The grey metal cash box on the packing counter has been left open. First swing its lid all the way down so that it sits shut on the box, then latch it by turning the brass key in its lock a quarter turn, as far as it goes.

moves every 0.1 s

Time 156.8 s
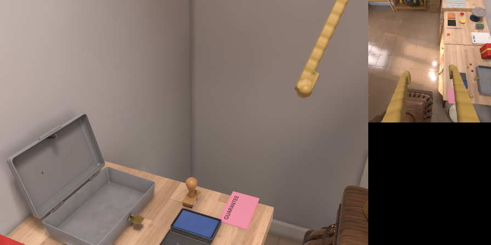C529 R568565381486587453403496522140

R500500500500500500460
R497500501499500501460
R493501503497501502460
R485503506494502504500
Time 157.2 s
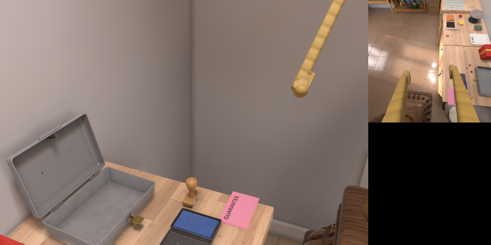C529 R567565382485586451403496522140

R474505510490504507500
R464507514488506511460
R456509517488507515460
R451510519489509518460
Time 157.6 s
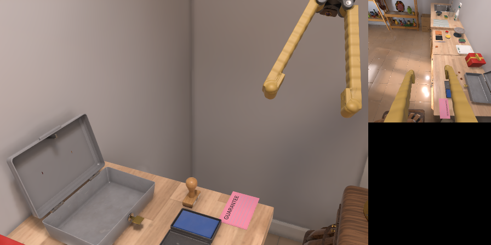C529 R549569389466570438407484532106

R449511521492510519460
R449511522496511518460
R449511522499512517460
R450511522503512516460
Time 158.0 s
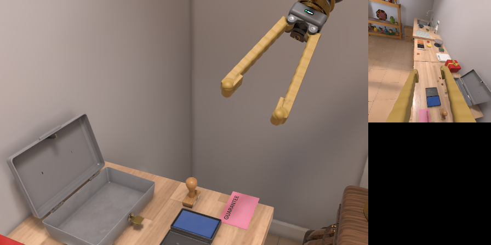C529 R526574399441555441420463547078

R450512523506512515465
R451512522508512513500
R452511521510512510500
R453511521512512507500
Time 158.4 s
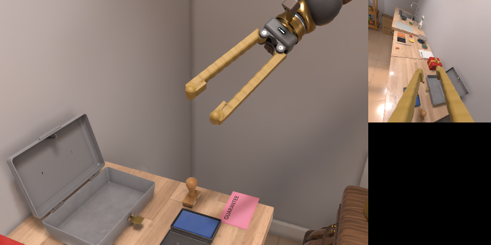C529 R505579409424550459435445552048

R452512522513511504500
R451512522514511502500
R450510522515511501500
R450509522515511500500
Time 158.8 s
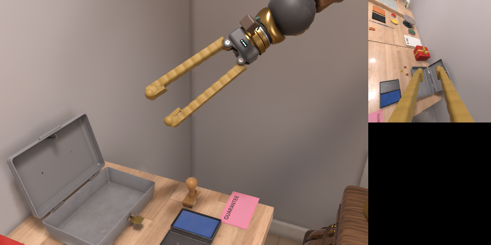C529 R483585419418555482444433548048

R451508521515511499500
R451508521516511497500
R450509522515510495500
R451510521514510493500
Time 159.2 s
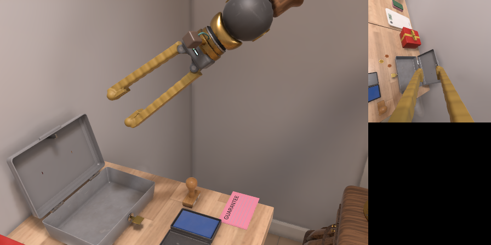C529 R461590430422562507446427541048

R451511521513509491500
R451511521511508488500
R452511521508507486500
R457511518506506486500
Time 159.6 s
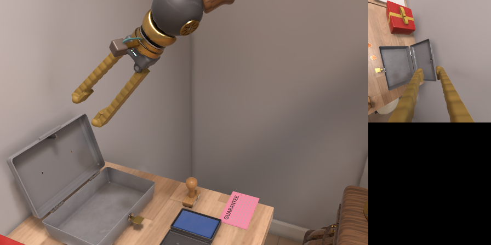C529 R440595439438574524435434537048

R464510516503504487500
R473507511501502491500
R483504507500500495500
R491502504500500498500
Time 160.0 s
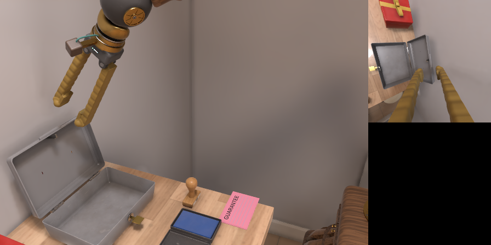C529 R430598444449582526428443538048

R496500502
R499499500501500500500
R500500500
hold
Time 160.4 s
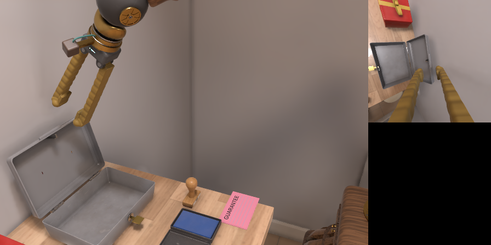C529 R429598444450582527427443538048

hold
R500499500
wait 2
R498505501
R494510503
